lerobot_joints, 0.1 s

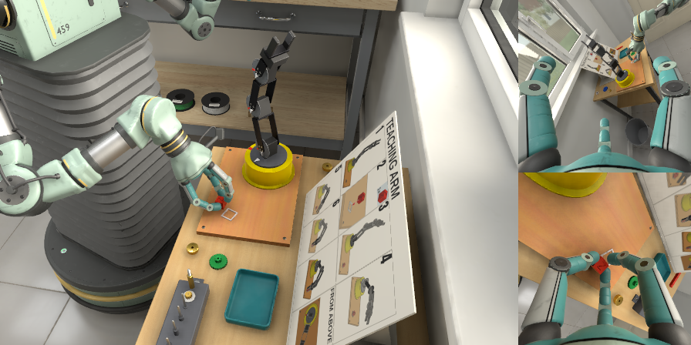R joints 43 27 -58 112 56 -106 145, 551 -98 43, 58 10 -81, 55 -78 29, 17, tips 0 -18 146, 11 7 145, -16 10 146. L joints 6 38 63 135 -101 116 -153, 307 331 356, 63 -75 -18, -77 -60 -20, 142, tips 0 82 147, 71 -41 147, -71 -41 147. Torso joints 297. Base. Camera 941 -608 731, -36 63 -69, 87 50 0
{"right_j1.pos": 42.8, "right_j2.pos": 26.8, "right_j3.pos": -57.6, "right_j4.pos": 111.6, "right_j5.pos": 56.3, "right_j6.pos": -105.5, "right_j7.pos": 145.4, "right_grip.pos": 12, "right_thumb_x.pos": 0.0, "right_thumb_y.pos": -17.6, "right_thumb_z.pos": 146.3, "right_index_x.pos": 11.4, "right_index_y.pos": 6.7, "right_index_z.pos": 144.5, "right_middle_x.pos": -16.0, "right_middle_y.pos": 10.4, "right_middle_z.pos": 145.9, "left_j1.pos": 6.4, "left_j2.pos": 37.9, "left_j3.pos": 62.8, "left_j4.pos": 134.8, "left_j5.pos": -101.3, "left_j6.pos": 116.4, "left_j7.pos": -153.1, "left_grip.pos": 100, "left_thumb_x.pos": 0.0, "left_thumb_y.pos": 82.0, "left_thumb_z.pos": 146.6, "left_index_x.pos": 71.1, "left_index_y.pos": -41.0, "left_index_z.pos": 146.5, "left_middle_x.pos": -71.1, "left_middle_y.pos": -41.0, "left_middle_z.pos": 146.5, "t1.pos": 297.0, "forward.pos": 0.0, "left.pos": 0.0, "turn_left.pos": 0.0}

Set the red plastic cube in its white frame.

{"right_j1.pos": 44.5, "right_j2.pos": 25.5, "right_j3.pos": -55.6, "right_j4.pos": 112.4, "right_j5.pos": 62.3, "right_j6.pos": -113.9, "right_j7.pos": 153.4, "right_grip.pos": 2, "right_thumb_x.pos": 0.0, "right_thumb_y.pos": -13.9, "right_thumb_z.pos": 144.7, "right_index_x.pos": 11.8, "right_index_y.pos": 6.5, "right_index_z.pos": 144.1, "right_middle_x.pos": -13.0, "right_middle_y.pos": 6.0, "right_middle_z.pos": 144.0, "left_j1.pos": 6.4, "left_j2.pos": 37.9, "left_j3.pos": 62.8, "left_j4.pos": 134.8, "left_j5.pos": -101.3, "left_j6.pos": 116.4, "left_j7.pos": -153.1, "left_grip.pos": 100, "left_thumb_x.pos": 0.0, "left_thumb_y.pos": 82.0, "left_thumb_z.pos": 146.6, "left_index_x.pos": 71.1, "left_index_y.pos": -41.0, "left_index_z.pos": 146.5, "left_middle_x.pos": -71.1, "left_middle_y.pos": -41.0, "left_middle_z.pos": 146.5, "t1.pos": 297.0, "forward.pos": 0.0, "left.pos": 0.1, "turn_left.pos": 0.0}
